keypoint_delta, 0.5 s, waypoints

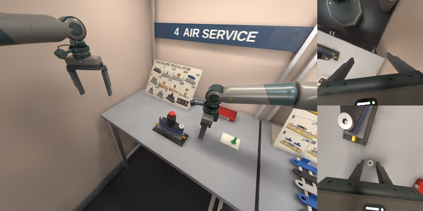R 242 522 428, 0 100 0, 44 0 90, 45. L -304 291 490, 0 100 0, -100 0 7, 128. Base. Camera 1403, 0 60 80, 100 0 0

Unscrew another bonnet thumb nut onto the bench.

R455430496465500555538500446 L500500499500499501500500501 B500500500
